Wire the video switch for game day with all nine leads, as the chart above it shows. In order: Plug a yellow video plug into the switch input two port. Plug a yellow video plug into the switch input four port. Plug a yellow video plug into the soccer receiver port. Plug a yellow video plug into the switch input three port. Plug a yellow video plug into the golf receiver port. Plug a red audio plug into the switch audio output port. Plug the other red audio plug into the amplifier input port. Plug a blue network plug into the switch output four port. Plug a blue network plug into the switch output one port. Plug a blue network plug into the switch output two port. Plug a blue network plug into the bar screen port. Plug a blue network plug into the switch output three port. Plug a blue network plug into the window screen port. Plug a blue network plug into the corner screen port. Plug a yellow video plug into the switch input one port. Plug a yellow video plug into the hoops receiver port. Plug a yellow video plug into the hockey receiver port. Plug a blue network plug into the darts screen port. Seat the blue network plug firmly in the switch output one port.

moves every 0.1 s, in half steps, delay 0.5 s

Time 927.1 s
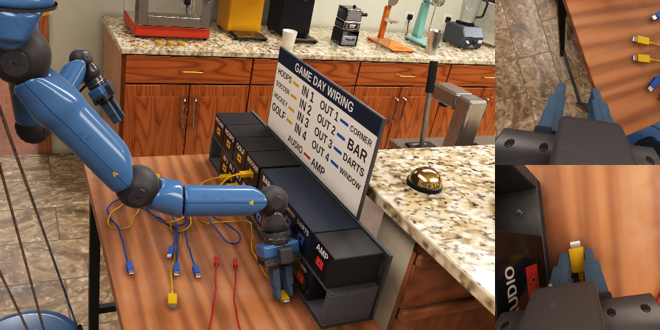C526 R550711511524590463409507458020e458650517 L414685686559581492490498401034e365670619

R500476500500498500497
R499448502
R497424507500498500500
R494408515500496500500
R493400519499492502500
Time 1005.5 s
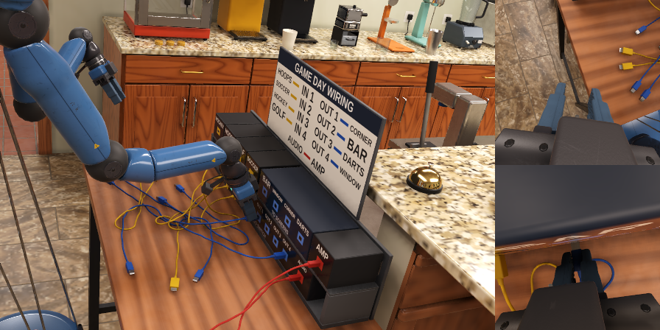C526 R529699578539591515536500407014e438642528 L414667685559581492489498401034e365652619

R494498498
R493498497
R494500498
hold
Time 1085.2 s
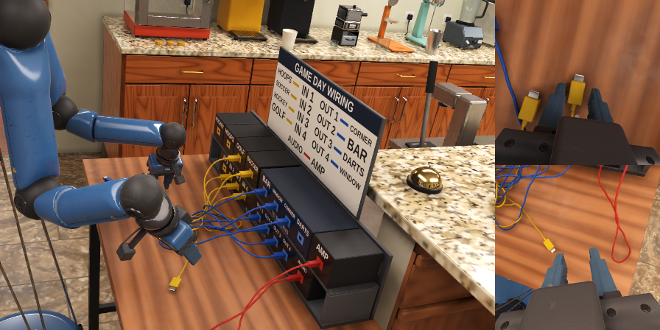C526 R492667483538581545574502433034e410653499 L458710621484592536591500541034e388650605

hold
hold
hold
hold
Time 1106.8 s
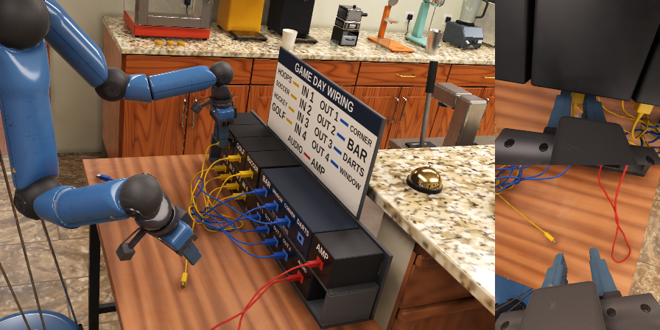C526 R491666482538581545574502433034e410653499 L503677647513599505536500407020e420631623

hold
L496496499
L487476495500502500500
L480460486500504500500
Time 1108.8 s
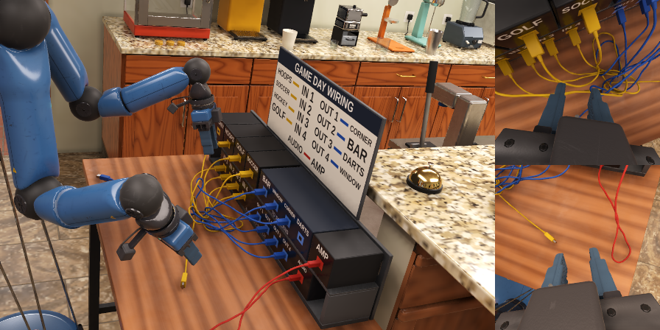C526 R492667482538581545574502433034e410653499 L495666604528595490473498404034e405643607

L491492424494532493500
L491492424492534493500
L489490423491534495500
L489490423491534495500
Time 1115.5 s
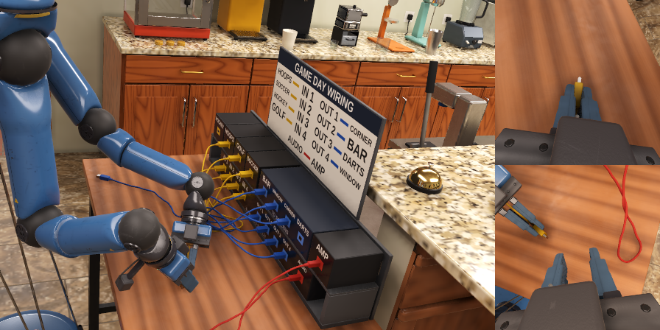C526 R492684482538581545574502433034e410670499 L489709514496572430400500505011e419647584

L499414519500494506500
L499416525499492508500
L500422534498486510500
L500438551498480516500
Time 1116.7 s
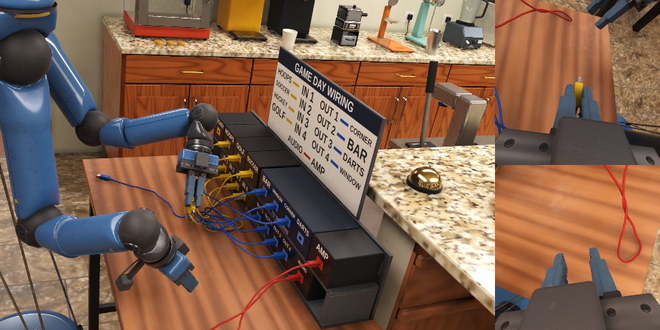C526 R492684483538581545574502433034e410670499 L489669541502569428408474472011e414654596

L498500578488472519500
L500498577487472518500
L498498578487470518500
L498500578485470518500
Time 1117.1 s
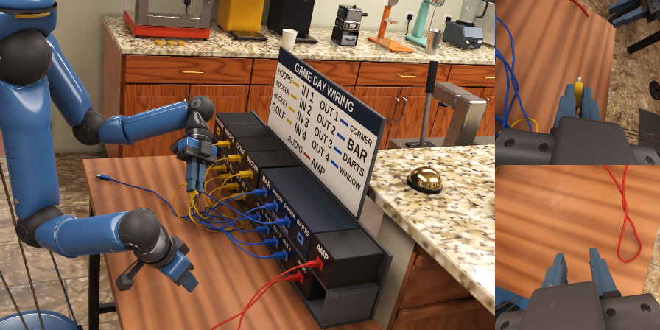C526 R492684482538581545574502433034e410670499 L488669556507565425420459457011e409658604

L498500578483472517500
L500498579483472515500
L500500577482470514500
L498500577480470512500
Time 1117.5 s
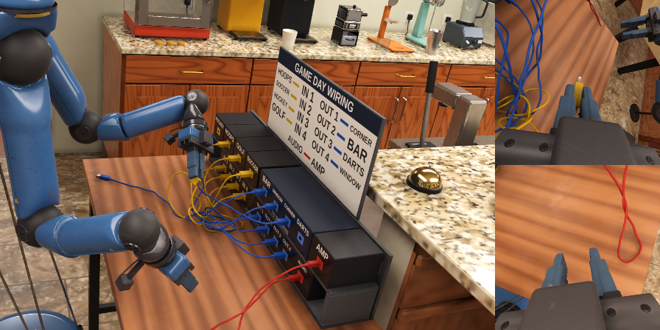C526 R492684482538581545574502433034e410670499 L488669574515559421438443446011e404661611

L498498578480472512500
L498498578480472512500
L498500578481470510500
L500500579480470507500
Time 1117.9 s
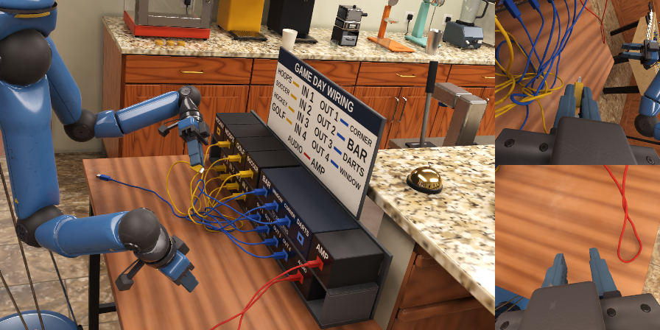C526 R492684483538581545574502433034e410670499 L488669591527551418459429443011e399663617

L500498579478470507500
L498498578478470507500
L498500577478472507500
L500500579477472504500
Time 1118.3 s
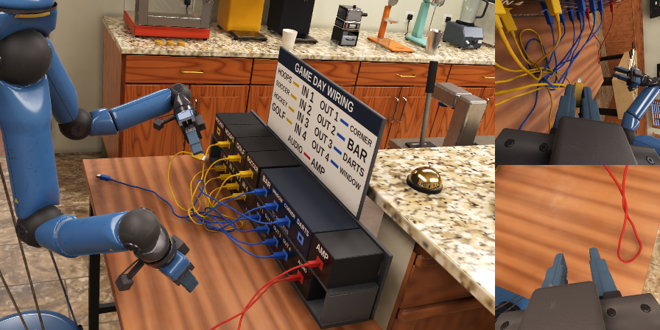C526 R492684483538581545574502433034e410670499 L487669609542541419478418447011e393664622

L500498579478470502500
L500498579478470500500
L498498578477470500500
L498498578477470500500
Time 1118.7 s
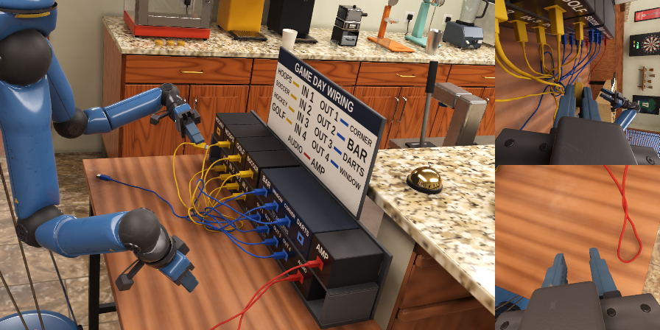C526 R492684483538581545574502433034e410670499 L487669626558530424493409459011e389665626

L500500579477470498500
L500500579478470496500
L500502577479472494500
L508518567483476494500
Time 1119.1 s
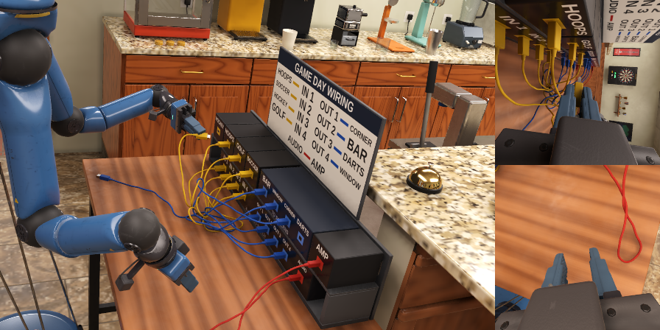C526 R492684483538581545574502433034e410670499 L487668644574518435502403476011e385665628

L520534555487482495500
L522538536493490497500
L521536517497496501500
L513520505
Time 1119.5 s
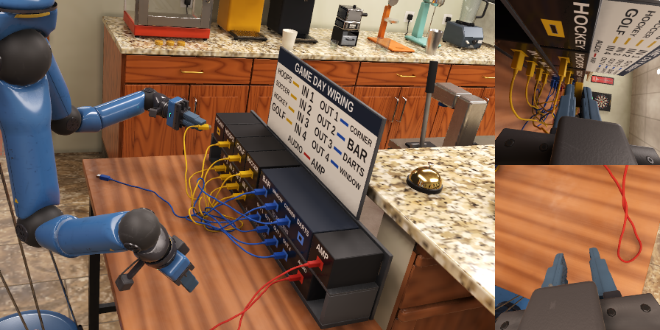C526 R492684482538581545574502433034e410670499 L487669664588504453502400495011e383665631

hold
hold
hold
hold
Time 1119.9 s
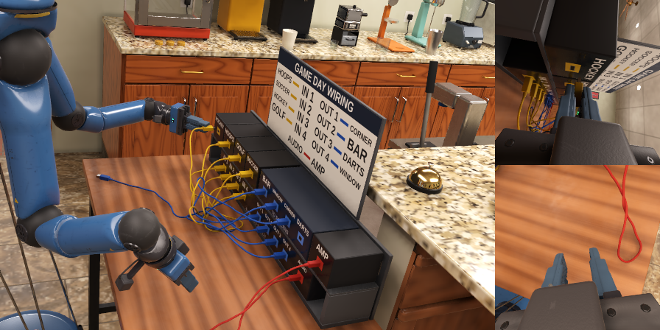C526 R492684483538581545574502433034e410670499 L491677671591500458500400500011e387663635

L502500501
L505502504501500498500
L507500505
L507500503
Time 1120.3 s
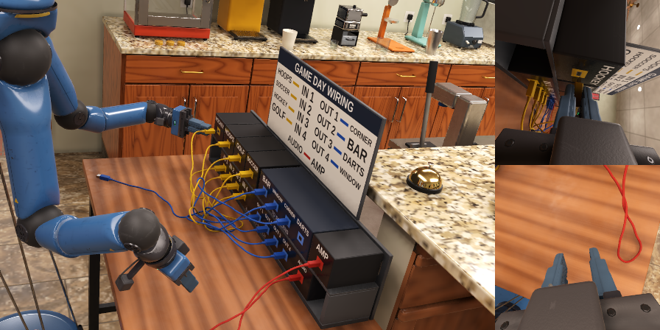C526 R492684482538581545574502433034e410670499 L491677671591501458501400500011e387662635

L509500504
L509500504
L511498504500498500500
L515498506
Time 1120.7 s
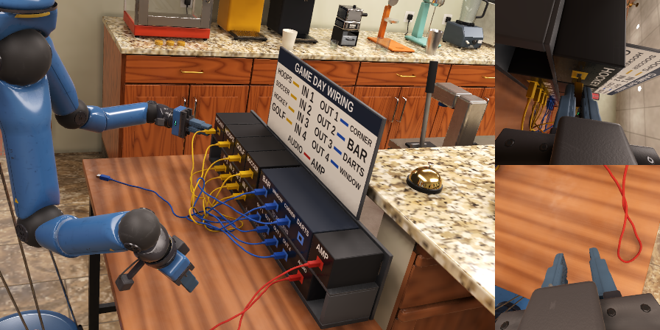C526 R492684483538581545574502433034e410670499 L492677671591500458500400500011e388662636

L517498506
L519498507
L522498509
L522498509
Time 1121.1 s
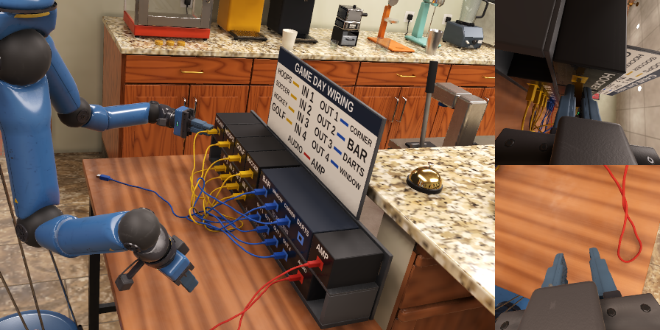C526 R491684482538581545574502433034e410670499 L494678672591500458500400500011e389661637

L522498509
L527498513
L531498514
L507506503499500502500
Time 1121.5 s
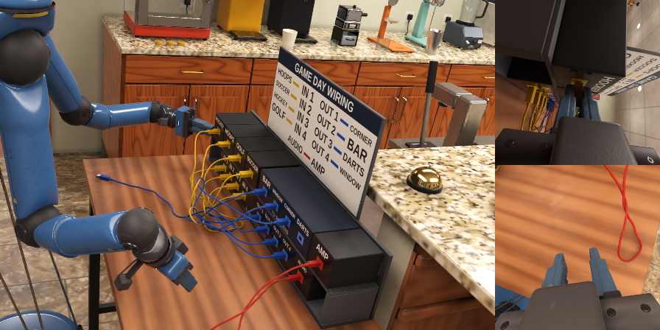C526 R491684482538581545574502433034e410670499 L495678672591500458500400500011e391660639

hold
hold
hold
hold
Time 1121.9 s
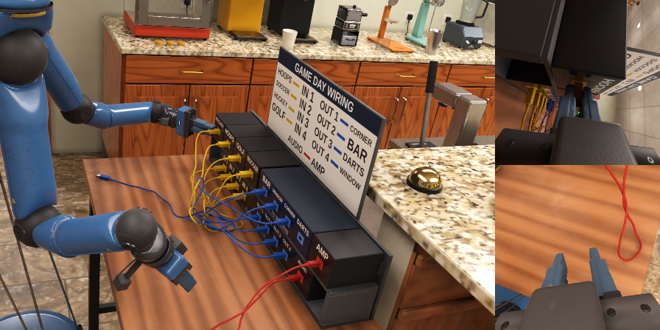C526 R490684482539580545574502433034e410670499 L495678672590500457500400500011e392659640

hold
R504500501500500500494
R502492505498498493500 L507506503
R499482515495496485500 L504506501499498502523
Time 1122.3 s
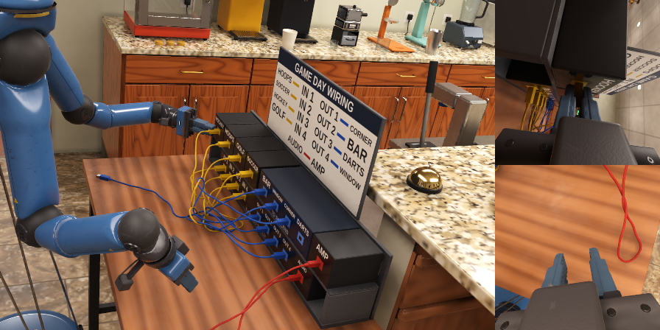C526 R491684482538581545574502433034e410670499 L495678672590500456500400500011e391659640

R489482539496488483500
R480488563497478486500 L501506503
R475494572500476489500 L484504513
R472498573501474492500 L462496526502500501500
R469498574500474494500 L445474532504502501500
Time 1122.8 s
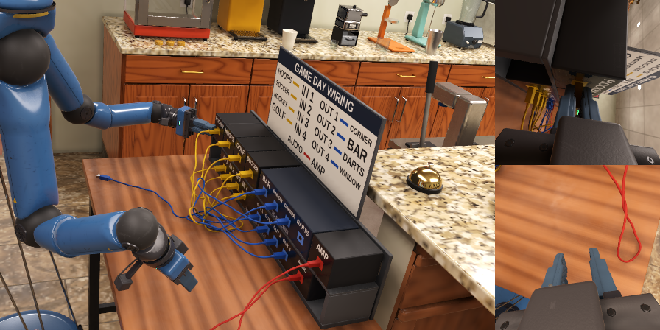C526 R491682483542579544575497434028e408671500 L495678672590500457500400500011e391659640

R469498574500474494500 L439456530507502503500
R472500573503474493500 L443458519519506505500
R472500573502474494500 L450472508529510509500
R472500573501474496500 L453484505532510510500
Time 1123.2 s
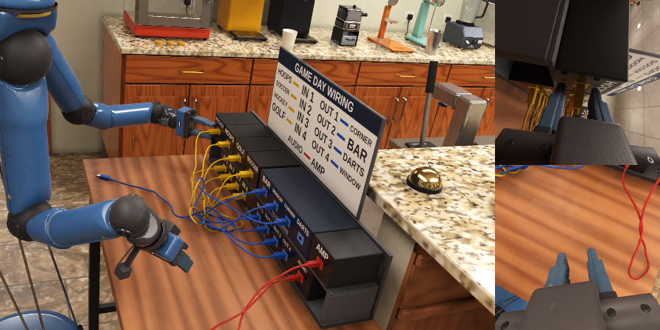C526 R487681496541576550584490446028e400671506 L493679675590500457501400500034e389660640

R474500574503474497500 L452496503532510510500
R474498574503476497500 L450500502533510508500
R470498572501476496500 L449500504535510509500
R470498572501474498500 L451500505535510509500
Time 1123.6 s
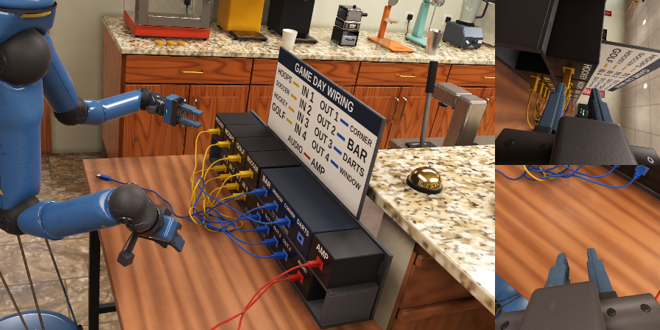C526 R479681515533574558593485466028e393671509 L479670680588511454505401486034e384662640

R472500573502474501500 L452500503534512507500
R473500571502476501500 L452502503534512507500
R473500571501476503500 L451502505536510507500
R473500571500474504500 L451500505536510507500
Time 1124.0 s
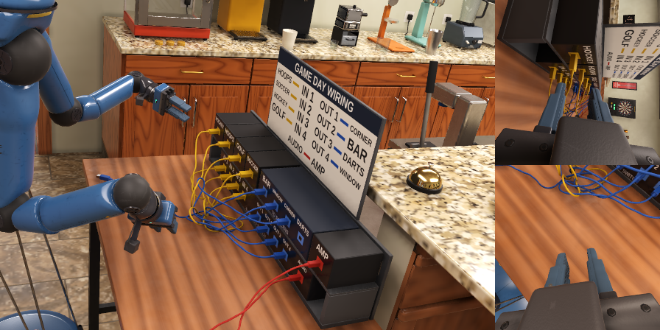C526 R474681530525573564597483482028e388670508 L469670681584527453510407464034e380663639

R473500571499476504500 L451500505535510505500
R473498571499476504500 L450500502535510505500
R473498571498476506500 L449500504535510505500
R475498570496476505500 L451500505535510503500
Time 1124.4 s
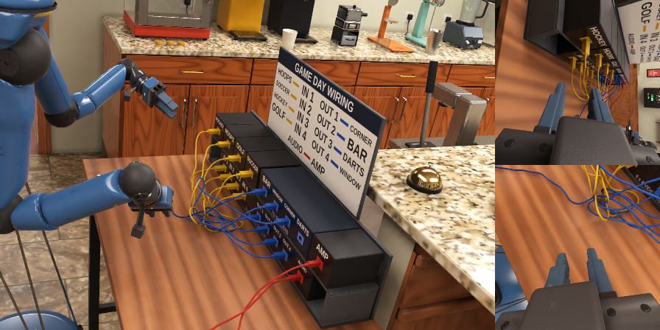C526 R468681546512572568599483501028e388670505 L458670682578544456511421439034e377664638

R475500570496476505500 L451500505533510502500
R473500571495476507500 L451500505533510502500
R473498569493476506500 L451500505536510501500
R475498570493478506500 L451500505536510501500
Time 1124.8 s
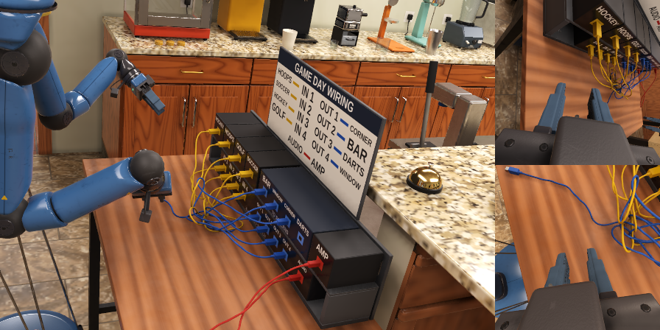C526 R461681564495574567597487522028e394671504 L445670683573560466508444417034e374666635

R473500569493478506500 L451500505534510500500
R473500569494476504500 L451500505534510500500
R475498565494476504500 L451502505535510498500
R479498554494480504500 L449512504532510500500
